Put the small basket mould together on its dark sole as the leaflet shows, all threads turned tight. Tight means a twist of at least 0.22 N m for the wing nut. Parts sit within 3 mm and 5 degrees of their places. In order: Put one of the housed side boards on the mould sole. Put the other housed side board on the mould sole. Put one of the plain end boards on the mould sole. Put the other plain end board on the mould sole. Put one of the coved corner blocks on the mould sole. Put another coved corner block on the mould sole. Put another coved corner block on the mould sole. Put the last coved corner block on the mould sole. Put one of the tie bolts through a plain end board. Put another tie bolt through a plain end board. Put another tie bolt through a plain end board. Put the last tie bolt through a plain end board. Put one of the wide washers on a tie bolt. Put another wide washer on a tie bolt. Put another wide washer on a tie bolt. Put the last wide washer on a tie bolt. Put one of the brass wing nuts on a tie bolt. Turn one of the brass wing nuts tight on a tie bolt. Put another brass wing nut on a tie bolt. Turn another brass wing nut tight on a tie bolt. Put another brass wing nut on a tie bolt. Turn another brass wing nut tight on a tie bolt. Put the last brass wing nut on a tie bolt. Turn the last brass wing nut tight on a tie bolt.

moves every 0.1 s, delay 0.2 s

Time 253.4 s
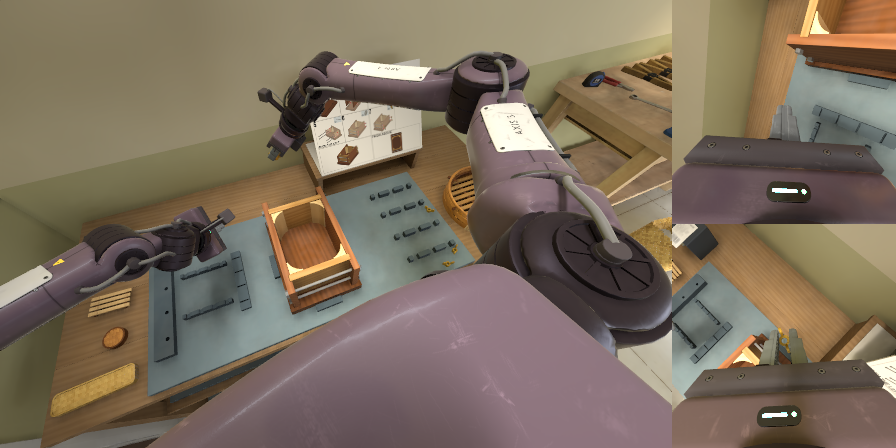C556 R455625391447583518532500595014e558553341 L425639340492572569544564438000e388566233 E465556

B497491497
hold
hold
hold
hold
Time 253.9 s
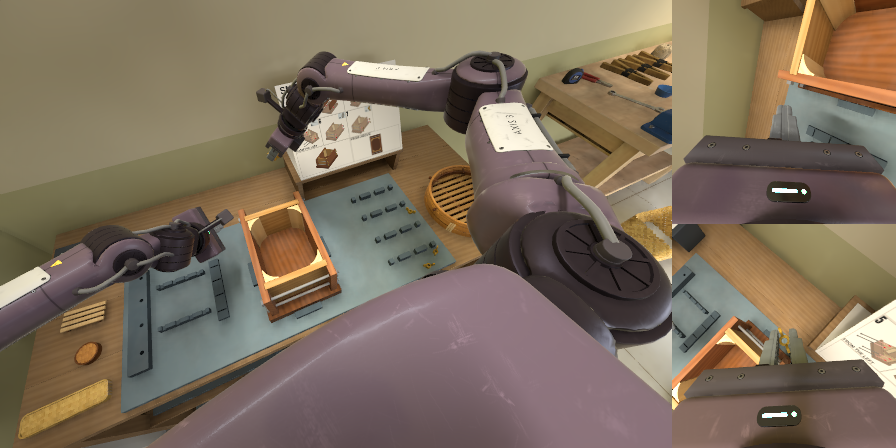C556 R455625392447583518532500595014e555553342 L425639340492572569545564438000e386566232 E465556

hold
hold
hold
hold
hold
